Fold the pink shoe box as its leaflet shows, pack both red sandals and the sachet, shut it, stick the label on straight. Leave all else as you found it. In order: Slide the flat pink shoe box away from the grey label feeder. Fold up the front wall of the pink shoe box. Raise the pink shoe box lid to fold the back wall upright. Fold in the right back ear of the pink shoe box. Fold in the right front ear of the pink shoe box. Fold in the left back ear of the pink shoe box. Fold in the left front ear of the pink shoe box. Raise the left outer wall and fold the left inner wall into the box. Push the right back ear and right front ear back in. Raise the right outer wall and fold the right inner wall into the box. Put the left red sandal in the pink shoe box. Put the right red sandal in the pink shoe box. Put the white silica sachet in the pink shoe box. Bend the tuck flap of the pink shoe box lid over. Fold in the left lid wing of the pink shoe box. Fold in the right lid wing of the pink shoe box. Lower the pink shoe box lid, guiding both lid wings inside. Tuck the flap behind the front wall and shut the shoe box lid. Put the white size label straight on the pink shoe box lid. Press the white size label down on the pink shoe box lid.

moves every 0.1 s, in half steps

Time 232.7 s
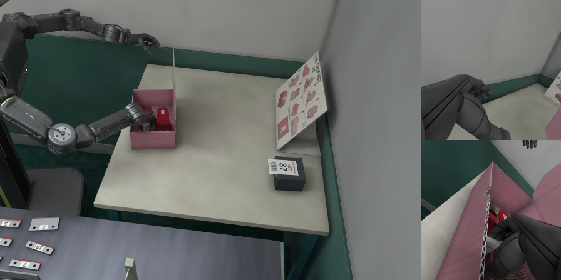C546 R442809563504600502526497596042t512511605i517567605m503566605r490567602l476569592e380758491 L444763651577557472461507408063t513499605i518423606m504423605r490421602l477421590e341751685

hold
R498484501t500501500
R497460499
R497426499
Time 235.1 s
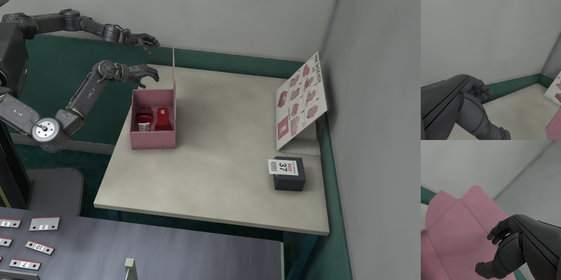C546 R451742560546587520575450543041t512512605i517566605m503566605r490567602l476569592e379739477 L444763651577557472461507408063t513499605i518423606m504423605r490421602l477421590e341751685

R510432498512540476500
R510432498512540474500 L500498500
R513428500514542474500 L504498499
R519430499512540474500 L512496498
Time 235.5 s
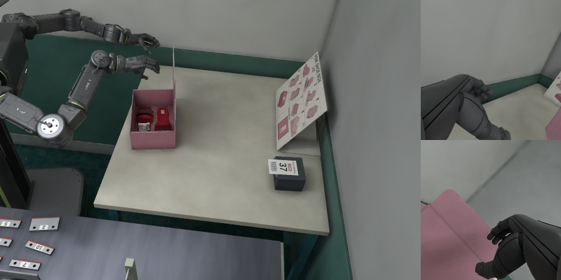C546 R453731560561578514575438522041t512512605i517566605m503566605r490567602l476569592e382739482 L445763651577557472461507408063t513499605i518423606m504423605r490421602l477421590e341751685

R527436503510536477500 L523496498
R539446507508530482500 L540494498
R548458510506522487500e524482551 L557492498
R565466514e521480550 L578490496
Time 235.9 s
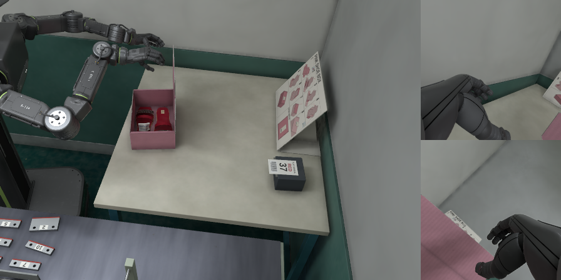C546 R460722561569572507571431508041t512512605i517566605m503566605r490567602l476569592e385737490 L452762651577557471461507408063t513499605i518423606m504423605r490421602l477421590e345752682

R581470516502506495500e520478554 L600486494
R577478516e520478554 L596488494
R553486510 L567490496
hold
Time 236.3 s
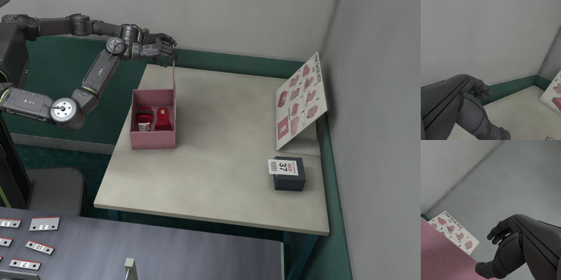C546 R471719564570571506571430506041t512512605i517566605m503566605r490567602l476569592e388734498 L466761650577558471461507408063t513499605i518423606m504423605r490421602l477421590e354751674

R504494500
hold
hold
hold
